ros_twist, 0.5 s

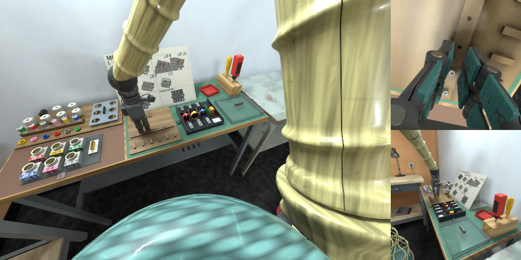R 580 123 49, 0 0 -100, -99 -15 0, 17. Camera 127 -17 482, 66 -15 -74, -22 -98 0

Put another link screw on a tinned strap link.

twist: {linear: {x: 0.000, y: 0.000, z: -0.031}, angular: {x: 0.00, y: 0.00, z: 0.00}}
gripper: {position: 0.017}
